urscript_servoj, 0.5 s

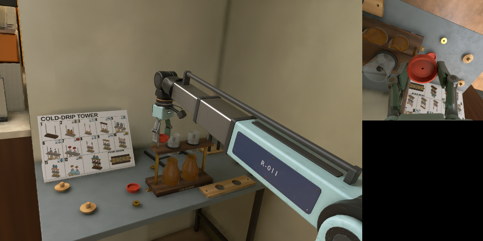R joints -1 98 135 135 0 -98 -20, 772 19 1039, 0 1 -100, -37 93 0, 54. Torso joints 674. Camera -78 466 1433, 81 -50 -32, -50 -86 9
servoj([-0.0240, 1.7121, 0.135, 0.135, 0.0058, -1.7111, -0.3492])
rq_move(111)
set_torso([0.674])

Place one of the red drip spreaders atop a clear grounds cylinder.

servoj([0.0886, 1.7164, 0.162, 0.162, 0.0030, -1.7190, -0.5216])
rq_move(139)
